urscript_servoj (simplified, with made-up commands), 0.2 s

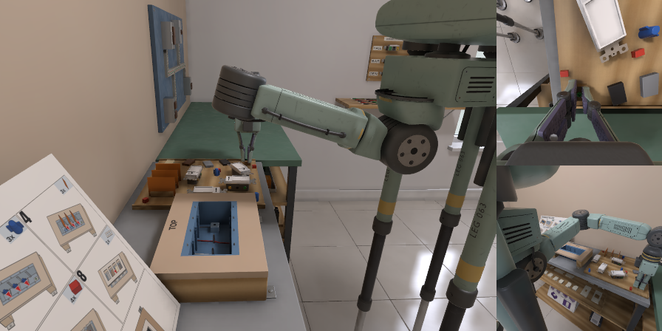R joints 8 106 91 105 75 85 -12, 461 -429 40, 1 0 -100, 98 -18 1, 8. Torso joints 591. Base. Camera 700 553 405, -23 -90 -37, -97 23 2
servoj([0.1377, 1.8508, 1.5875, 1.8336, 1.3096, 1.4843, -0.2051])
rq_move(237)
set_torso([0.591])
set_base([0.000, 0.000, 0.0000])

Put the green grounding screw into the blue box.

servoj([0.0976, 1.8827, 1.5492, 1.8490, 1.2704, 1.5070, -0.2371])
